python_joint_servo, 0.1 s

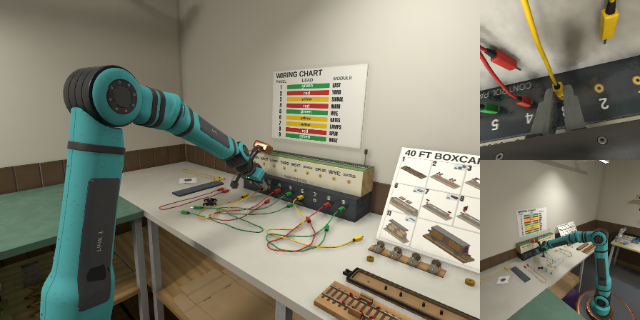R joints 19 8 110 -29 21 38, 795 -288 53, 59 -39 -71, 55 84 0, 11. Camera -335 -447 417, 95 22 -21, 22 -97 0
arm.servo_j([0.324, 0.132, 1.912, -0.514, 0.366, 0.666])
arm.gripper.move(0.011)

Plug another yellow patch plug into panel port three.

arm.servo_j([0.326, 0.143, 1.900, -0.511, 0.367, 0.661])
arm.gripper.move(0.000)
